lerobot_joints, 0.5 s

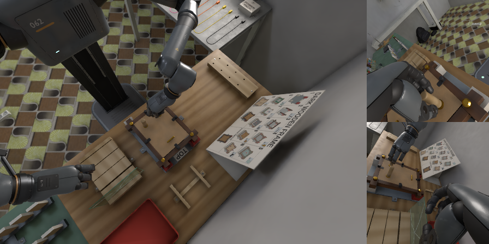R joints 67 94 -61 114 120 -54 -30, 542 -259 247, 1 1 -100, 49 87 1, 9, tips 17 28 108, 25 64 109, 6 44 75, -13 40 66. L joints 49 59 -50 114 101 -69 -48, 476 83 117, 0 1 -100, 24 97 1, 21, tips 17 -28 123, 25 -65 124, 6 -65 124, -13 -40 65. Torso joints 655. Base. Camera 751 -66 805, -22 26 -94, 68 73 4
{"right_j1.pos": 66.9, "right_j2.pos": 94.4, "right_j3.pos": -60.7, "right_j4.pos": 114.1, "right_j5.pos": 120.0, "right_j6.pos": -54.2, "right_j7.pos": -30.4, "right_grip.pos": 9, "right_thumb_x.pos": 16.9, "right_thumb_y.pos": 28.4, "right_thumb_z.pos": 107.6, "right_index_x.pos": 25.5, "right_index_y.pos": 63.8, "right_index_z.pos": 109.1, "right_middle_x.pos": 5.6, "right_middle_y.pos": 44.0, "right_middle_z.pos": 74.8, "right_ring_x.pos": -13.1, "right_ring_y.pos": 40.5, "right_ring_z.pos": 66.3, "left_j1.pos": 48.6, "left_j2.pos": 59.1, "left_j3.pos": -50.0, "left_j4.pos": 114.5, "left_j5.pos": 101.1, "left_j6.pos": -69.5, "left_j7.pos": -47.9, "left_grip.pos": 22, "left_thumb_x.pos": 16.6, "left_thumb_y.pos": -27.6, "left_thumb_z.pos": 123.3, "left_index_x.pos": 25.2, "left_index_y.pos": -65.5, "left_index_z.pos": 124.0, "left_middle_x.pos": 5.6, "left_middle_y.pos": -65.5, "left_middle_z.pos": 124.3, "left_ring_x.pos": -13.1, "left_ring_y.pos": -40.3, "left_ring_z.pos": 65.3, "t1.pos": 655.5, "forward.pos": 0.0, "left.pos": 0.0, "turn_left.pos": 0.0}

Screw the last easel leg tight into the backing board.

{"right_j1.pos": 66.9, "right_j2.pos": 94.3, "right_j3.pos": -60.7, "right_j4.pos": 114.1, "right_j5.pos": 119.9, "right_j6.pos": -54.2, "right_j7.pos": -30.4, "right_grip.pos": 9, "right_thumb_x.pos": 16.8, "right_thumb_y.pos": 28.5, "right_thumb_z.pos": 107.6, "right_index_x.pos": 25.7, "right_index_y.pos": 63.8, "right_index_z.pos": 109.0, "right_middle_x.pos": 5.6, "right_middle_y.pos": 44.0, "right_middle_z.pos": 74.9, "right_ring_x.pos": -13.4, "right_ring_y.pos": 40.8, "right_ring_z.pos": 66.1, "left_j1.pos": 36.6, "left_j2.pos": 65.7, "left_j3.pos": -53.2, "left_j4.pos": 134.1, "left_j5.pos": 48.9, "left_j6.pos": -57.9, "left_j7.pos": 31.6, "left_grip.pos": 22, "left_thumb_x.pos": 16.5, "left_thumb_y.pos": -28.0, "left_thumb_z.pos": 123.3, "left_index_x.pos": 25.3, "left_index_y.pos": -65.2, "left_index_z.pos": 124.0, "left_middle_x.pos": 5.6, "left_middle_y.pos": -65.0, "left_middle_z.pos": 124.3, "left_ring_x.pos": -13.1, "left_ring_y.pos": -40.1, "left_ring_z.pos": 66.8, "t1.pos": 655.4, "forward.pos": 0.0, "left.pos": 0.0, "turn_left.pos": 0.0}
